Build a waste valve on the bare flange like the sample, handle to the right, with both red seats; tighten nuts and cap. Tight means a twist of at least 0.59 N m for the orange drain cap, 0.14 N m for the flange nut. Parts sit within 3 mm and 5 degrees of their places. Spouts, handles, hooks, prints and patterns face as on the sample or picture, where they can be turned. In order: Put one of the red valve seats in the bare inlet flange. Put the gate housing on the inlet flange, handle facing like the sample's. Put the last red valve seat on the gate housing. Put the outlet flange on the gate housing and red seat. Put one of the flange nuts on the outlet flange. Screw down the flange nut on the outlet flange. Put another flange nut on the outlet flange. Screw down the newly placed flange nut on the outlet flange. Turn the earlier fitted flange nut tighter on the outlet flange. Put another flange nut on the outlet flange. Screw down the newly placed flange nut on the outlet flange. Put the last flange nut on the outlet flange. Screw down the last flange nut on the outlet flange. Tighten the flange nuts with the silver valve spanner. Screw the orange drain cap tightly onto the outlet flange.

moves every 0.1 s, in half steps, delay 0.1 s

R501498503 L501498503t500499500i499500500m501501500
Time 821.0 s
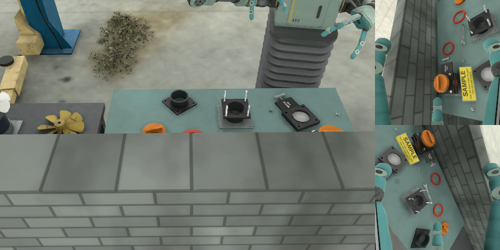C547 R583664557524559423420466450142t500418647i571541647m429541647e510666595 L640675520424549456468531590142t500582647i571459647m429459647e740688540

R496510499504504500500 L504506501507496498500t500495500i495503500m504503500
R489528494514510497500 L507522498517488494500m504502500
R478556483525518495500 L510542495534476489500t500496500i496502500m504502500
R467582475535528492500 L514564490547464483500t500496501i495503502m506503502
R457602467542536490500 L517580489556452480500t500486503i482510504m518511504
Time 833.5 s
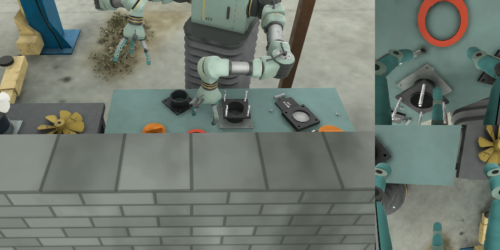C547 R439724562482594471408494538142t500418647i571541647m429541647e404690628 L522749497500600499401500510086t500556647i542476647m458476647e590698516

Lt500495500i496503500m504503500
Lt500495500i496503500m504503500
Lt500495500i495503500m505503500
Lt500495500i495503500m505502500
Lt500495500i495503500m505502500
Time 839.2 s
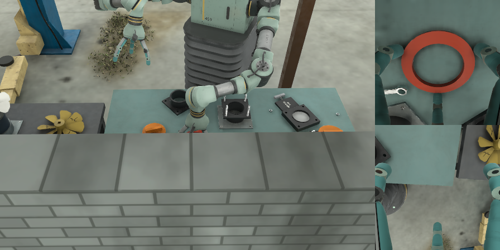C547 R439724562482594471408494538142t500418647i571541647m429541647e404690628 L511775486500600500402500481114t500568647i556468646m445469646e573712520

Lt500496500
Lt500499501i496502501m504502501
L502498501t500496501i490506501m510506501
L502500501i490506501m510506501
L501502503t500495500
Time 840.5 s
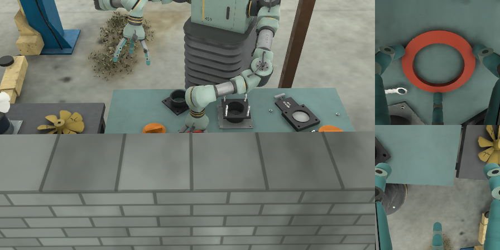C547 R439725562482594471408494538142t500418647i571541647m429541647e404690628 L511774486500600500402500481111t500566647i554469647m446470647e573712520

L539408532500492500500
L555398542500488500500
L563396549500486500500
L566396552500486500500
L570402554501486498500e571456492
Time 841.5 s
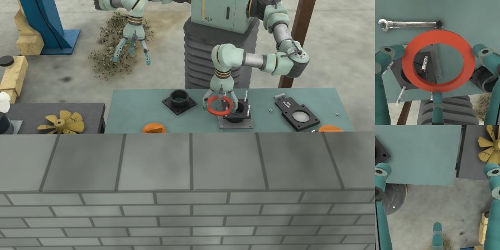C547 R439724562482594471408494538142t500418647i571541647m429541647e404690628 L537742507500600499408499462111t500566647i554469647m446470647e603697516

L598500575501478498500
L580504562501482498500
L559508548503488499500
L534506530
hold
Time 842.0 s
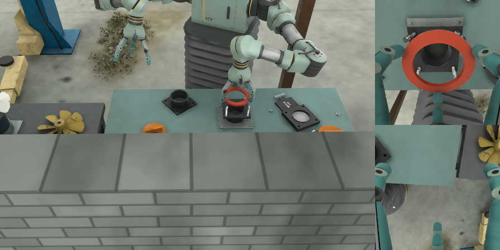C547 R439724562482594471408494538142t500418647i571541647m429541647e404690628 L554743521500600499413500450111t500566647i554469647m446470647e621701521

hold
hold
L499518502501498498500
L499540502
L499562502
L500572500
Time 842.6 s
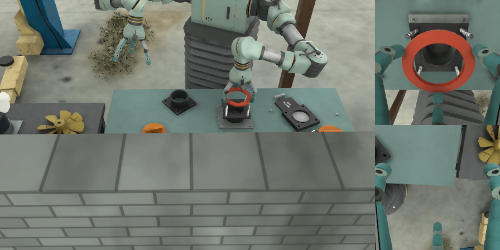C547 R439724562482594471408494538142t500418647i571541647m429541647e404690628 L555746522501600500414501449111t500566647i554469647m446470647e623703522

L500570500e502552511
L501558503
L501536503
L501516503
hold
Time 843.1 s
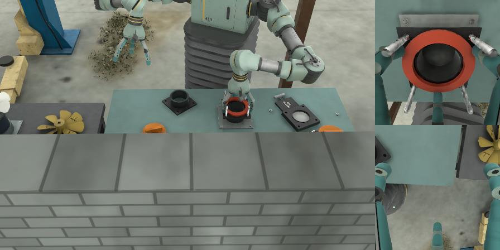C547 R439724562482594471408494538142t500418647i571541647m429541647e404690628 L555759522501600501414501449111t500566647i554469647m446470647e623712524

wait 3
Lt500495501i491503500m509503500
Lt500498501i495501501m505501501
Lt500505502i503497502m497497502
Lt500512500i512493501m489493501
Lt500512500i515492499m488492500
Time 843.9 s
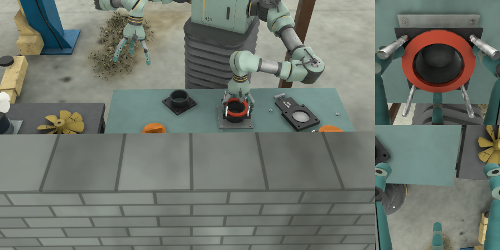C547 R439724562482594471408494538142t500418647i571541647m429541647e404690628 L555760522501600500414501449114t500567648i555468647m445469647e624712524

Lt500510499i512494498m490494499
Lm492496499
Lt500503499
hold
L502494501
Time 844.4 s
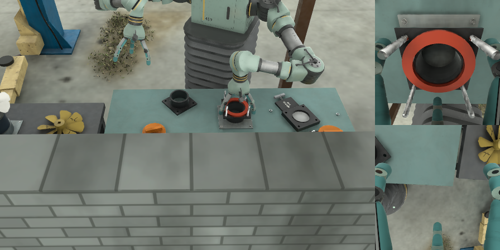C547 R439724562482594471408494538142t500418647i571541647m429541647e404690628 L555760522501600500414501449142t500582647i571460646m429459647e624712524

L502474501
L502448501
L504414501497500501500
L516394502497502501500
L555410501490514503500
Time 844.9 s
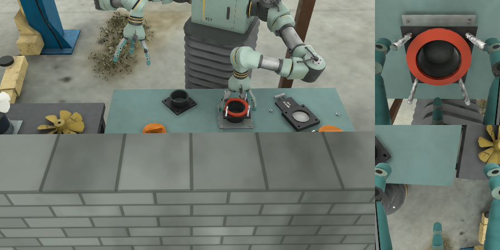C547 R439724562482594471408494538142t500418647i571541647m429541647e404690628 L555753522501600500414501449142t500582646i571459646m429459647e623708523

L599444496483524505500
L631476487482532504500
L644492474483536500500
L647504471489536496500
L645514477493534491500
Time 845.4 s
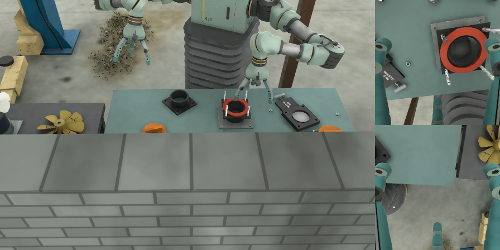C547 R439724562482594471408494538142t500418647i571541647m429541647e404690628 L574742519498599490407494464142t500582646i571460646m429459647e644697532

L638534491497532490500
L631552504502532490500
L626568517505532491500
L624574523509530493500
L619572519512530496500
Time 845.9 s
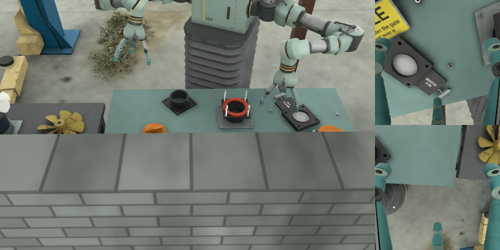C547 R439724562482594471408494538142t500418647i571541647m429541647e404690628 L603750517501599489401499488142t500582646i571460646m429459647e667693553

L612568509515528499500
L593556503515522501500
L568542500512516502500
L540524500507510503500
hold
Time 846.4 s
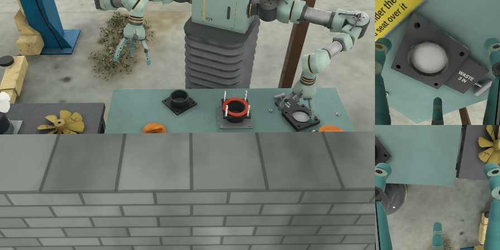C547 R439724562482594471408494538142t500418647i571541647m429541647e404690628 L625764520500600499400500507142t500582646i571460646m429459647e675688567

L506500502500502500500
hold
hold
hold
hold
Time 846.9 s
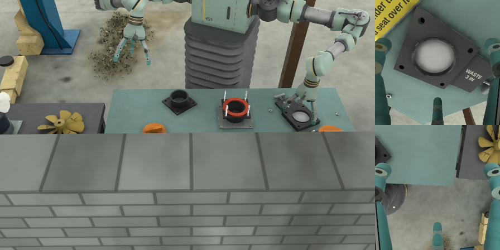C547 R439724562482594471408494538142t500418647i571541647m429541647e404690628 L627765520499600500400499509142t500582646i571460646m429459647e675687568

L497498503
hold
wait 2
L497516503
L496534505
L499546504
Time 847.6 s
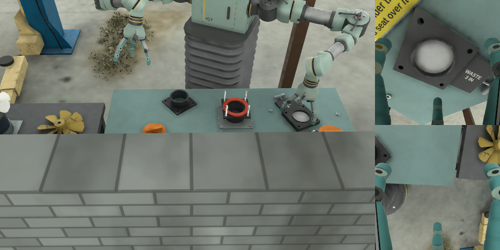C547 R439724562482594471408494538142t500418647i571541647m429541647e404690628 L627766520499600500400499509142t500582646i571460646m429459647e675688568

L499544504
L501530503
hold
hold
hold
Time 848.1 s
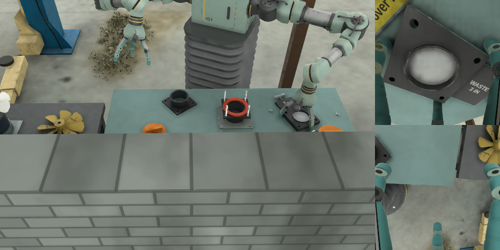C547 R439724562482594471408494538142t500418647i571541647m429541647e404690628 L627774520500600500400500509142t500582646i571460646m429459647e674690566

hold
Lt500494500i495502500m505502500
hold
Lt500495500i496502500
Li501500500m498499500
Lt500495502i491505503m508505503
Lt500488504i481511505m518511505
Lt500481504i474515504m526515505
Lm524514504
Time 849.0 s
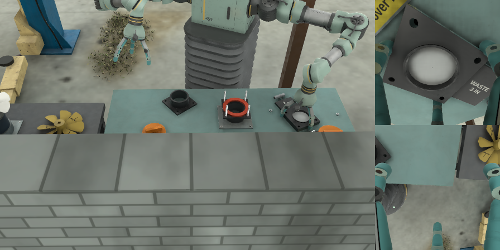C547 R439724562482594471408494538142t500418647i571541647m429541647e404690628 L627774520499600500400499509136t500576647i565462647m433461648e674690566

hold
Li477513503
Lm523514504
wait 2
L490478503501496498500
L480454503501492498500
L454426502501482498500
L433406503500472500500
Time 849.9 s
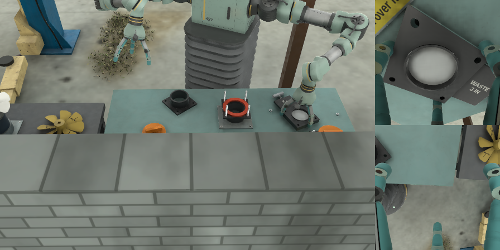C547 R440724562482594471408494538142t500418647i571541647m429541647e404690628 L625770520500600500400500506134t500575648i564463648m434462648e674689566

L415398505500464500500i477514503m522515504
L409394505500460500500
L406396506500458500500
L404400505500458500500
L395418508500454500500
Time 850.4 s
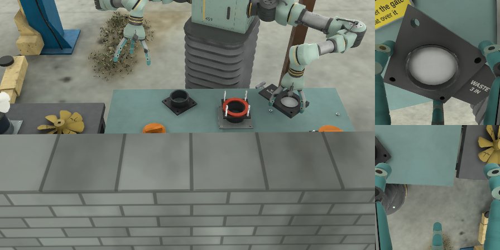C547 R439724562482594471408494538142t500418647i571541647m429541647e404690628 L607750520500600500402500480134t500575648i564463648m434462648e669692557

L384440508500448500500
L373466508500444500500
L368482506500442500500
L363492507502440501500
L363494507500440500500
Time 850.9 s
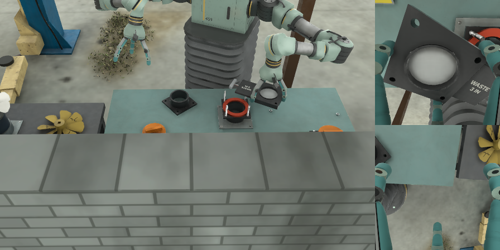C547 R439724562482594471408494538142t500418647i571541647m429541647e404690628 L582741521500600500417500444134t500575648i564463648m434462648e651697537

L367496508500442500500i478514503m522516504e367514427
L376496507499446502500e379506442
L397500507499454502500e398502458
L423504506499464502500e421506473
L456504505e454504485
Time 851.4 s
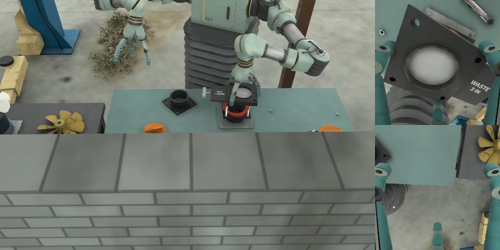C547 R439724562482594471408494538142t500418647i571541647m429541647e404690628 L556741521501600500445500416134t500575648i564464648m434463648e625700522

hold
hold
hold
hold
hold
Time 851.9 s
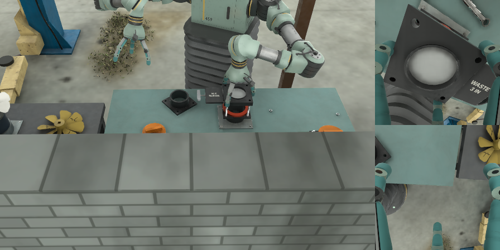C547 R439724562482594471408494538142t500418647i571541647m429541647e404690628 L552742521500600500450500413134t500575648i564464648m434463648e619701520

hold
Li479515503m522516504
L504496501
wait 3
L501494503500498500500
hold
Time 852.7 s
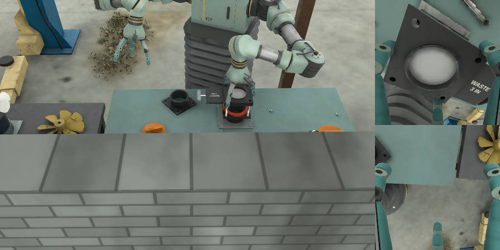C547 R439724562482594471408494538142t500418647i571541647m429541647e404690628 L552742521500600500450500413134t500576647i564464648m434463648e620701520

hold
L501498503
L501502503499500502500
L503508503
L503510503
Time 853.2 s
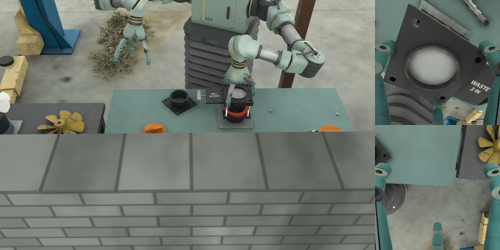C547 R439724562482594471408494538142t500418647i571541647m429541647e404690628 L552743521500600500451500413134t500576647i564464648m434463648e620701520

L503510503499498502500
L503510503
L503510503i479515503m522517504
L501506503
hold
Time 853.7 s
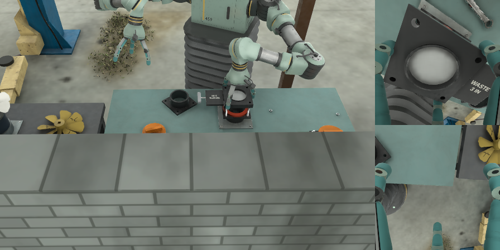C547 R439724562482594471408494538142t500418647i571541647m429541647e404690628 L552746521499600500452499412134t500576647i564464648m434463648e621704521

hold
hold
L501510503
L501524503
L504538501
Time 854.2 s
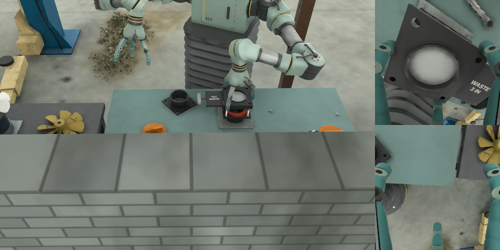C547 R439724562482594471408494538142t500418647i571541647m429541647e404690628 L552747522499600500452499412134t500576647i564464648m434463648e621704521

L504540501498502499500
L504540501
L501534503i480515503m521518504
L501522503
hold
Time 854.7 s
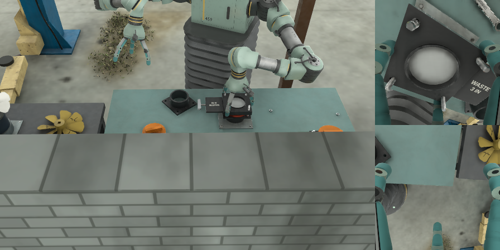C547 R439724562482594471408494538142t500418647i571541647m429541647e404690628 L552756521500600499451499413134t500576647i564465648m434463648e621709522

hold
hold
L501496503
hold
L501498503t500491502i490507502m511509503
Lt500500501i500500501m500500501
Lt500501500i501499500m499499500
Lt500502500i502499500m498499500
Lt500503500i503499500
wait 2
Li501499500
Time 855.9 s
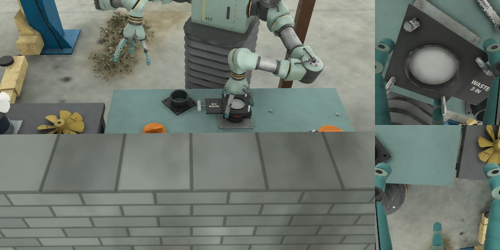C547 R439724562482594471408494538142t500418647i571541647m429541647e404690628 L552757522500600499451499413142t500582647i569462647m431462648e622710523

Li501498500m499499500
Lm499498500
L501486503i501498499m499498499
L501464503
L502436501
L500412500
L501418503
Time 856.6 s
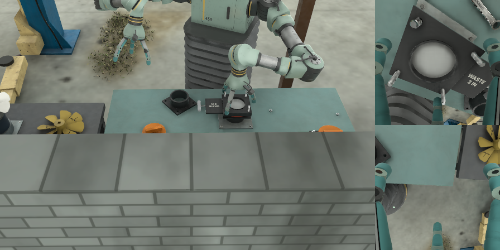C547 R439724562482594471408494538142t500418647i571541647m429541647e404690628 L552751521500600499451499413142t500582647i571459647m429460647e621708522

L501444503
hold
hold
hold
hold
L503482491497502501500t500495500i495502500m505502500
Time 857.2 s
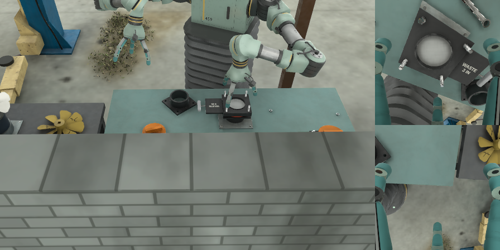C547 R439724562482594471408494538142t500418647i571541647m429541647e404690628 L552742521500600499451499413142t500582647i571459646m429460647e621701520

L508470473492504504500
L515476437480510508500i496502500m504502500
L523496404471514510500m501501500
L530514379467518509500t500494502i490506503m510506503
L533522365468520505500t500499500i499501500m500501500
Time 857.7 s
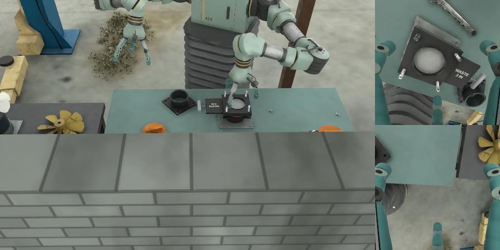C547 R439724562482594471408494538142t500418647i571541647m429541647e404690628 L554739512496599490447490416136t500577647i565462647m435462647e624698521

L533524359477520500500t500496501i493504502m507504502e520512510
L532526356487520495500t500489502i485509502m515509502e497514501
L532528356502520490500t500501499i504498499m497498499
L529528359513520488500
L526524377519518490500
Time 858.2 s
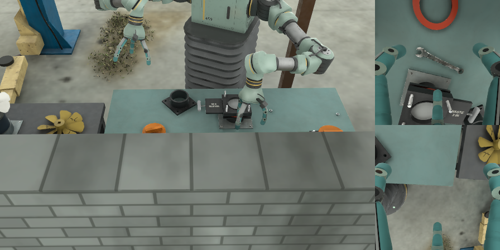C547 R439724562482594471408494538142t500418647i571541647m429541647e404690628 L561745482494597478435479427112t500568649i554469650m446469650e628699523

L521520399522516491500m495497498
L517518415522514493500
L514530428522512493500
L511560442517508495500
L508582460511506498500
